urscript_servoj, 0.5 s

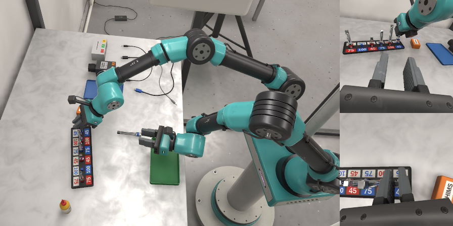R joints -1 61 57 154 -20 4, 910 -119 73, 69 12 -71, 17 -98 0, 11. L joints -25 48 119 9 -66 158, 668 -13 122, 94 -34 -9, -34 -94 -2, 30. Camera 786 554 1092, -20 -56 -81, -98 15 13
servoj([-0.0230, 1.0719, 0.9898, 2.6880, -0.3431, 0.0777]) # right
rq_move(225) # right
servoj([-0.4357, 0.8400, 2.0764, 0.1502, -1.1462, 2.7542]) # left
rq_move(173) # left

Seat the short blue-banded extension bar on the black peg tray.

servoj([-0.0177, 1.0774, 0.9986, 2.6795, -0.3160, 0.0848]) # right
rq_move(254) # right
